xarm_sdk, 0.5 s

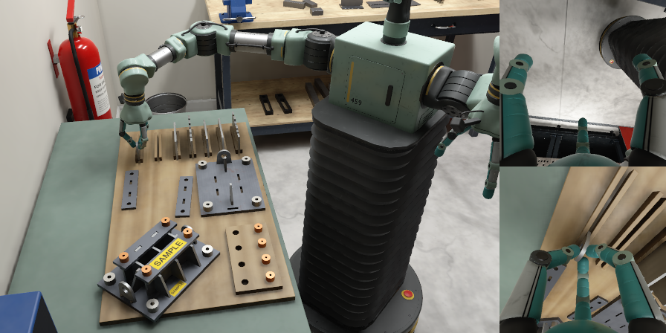R 497 -573 921, 6 -5 -100, -76 65 -8, 10, tips 0 -13 146, 11 7 146, -11 7 146. L 333 359 1187, 0 0 -100, 0 -100 0, 142, tips 0 82 147, 71 -41 147, -71 -41 147. Base. Camera 1208 510 1753, -61 -53 -60, -65 76 -1
right.set_servo_cartesian([497.3, -573.4, 920.7, -175.6, 0.0, -130.8])
right.set_gripper_position(60)
right.move_thumb(0.0, -13.3, 146.2)
right.move_index(11.0, 6.6, 145.8)
right.move_middle(-10.9, 6.7, 145.9)
left.set_servo_cartesian([333.3, 359.4, 1186.6, -179.9, 0.1, 0.0])
left.set_gripper_position(850)
left.move_thumb(0.0, 82.0, 146.6)
left.move_index(71.1, -41.1, 146.5)
left.move_middle(-71.1, -41.0, 146.5)
base.move(0.0, 0.0, 0.0)

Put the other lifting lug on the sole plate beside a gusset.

right.set_servo_cartesian([497.1, -571.9, 943.7, -175.7, 0.0, -130.5])
right.set_gripper_position(114)
right.move_thumb(0.0, 11.2, 130.6)
right.move_index(-17.7, -10.2, 122.5)
right.move_middle(17.6, -10.2, 123.4)
left.set_servo_cartesian([333.4, 359.5, 1186.6, -179.9, 0.0, 0.0])
